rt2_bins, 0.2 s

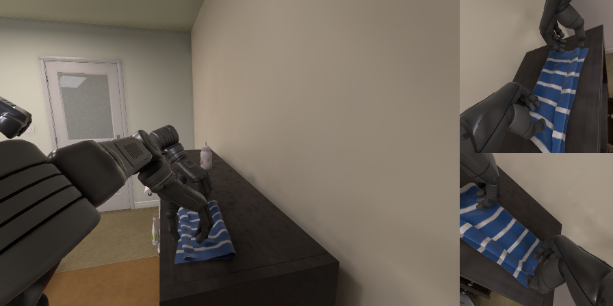R 407 -87 53, -5 -4 -100, 100 -7 -5, 33, tips 15 20 124, 21 67 126, 4 69 125, -12 68 121, -28 71 109. L 450 101 51, 7 3 -100, -69 72 -2, 25, tips 15 -26 124, 21 -65 125, 4 -66 125, -13 -67 121, -28 -69 109. Camera 345 -585 346, 30 93 -20, 95 -31 0

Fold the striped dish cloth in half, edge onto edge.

0 134 127 127 129 126 127 176 128 127 128 128 127 128 128 126 128 128 127 128 128 127 128 128 135 128 126 133 158 202 128 124 127 128 129 128 128 128 128 128 128 128 128 128 128
